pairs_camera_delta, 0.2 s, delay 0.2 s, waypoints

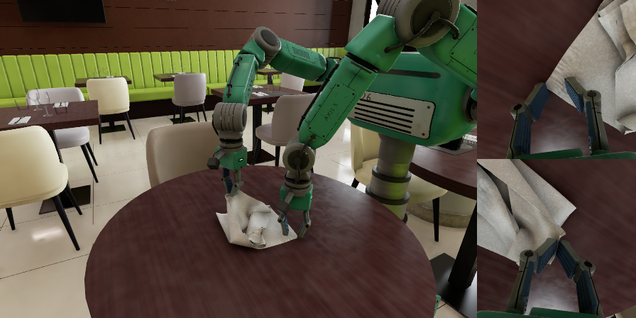R -18 92 801, 1 92 39, -71 -27 66, 3. L 143 189 730, 1 92 38, -94 -13 32, 26. Base. Camera 1219, -1 -92 -38

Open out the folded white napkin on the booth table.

R: position x=+0 y=+1 z=+0 rotation rx=+0.1 ry=+0.1 rz=-0.3 grip=-3 | L: position x=+0 y=+0 z=+0 rotation rx=+0.0 ry=+0.0 rz=-0.1 grip=-10 | base forward=+0 left=+0 turn_left=+0.0
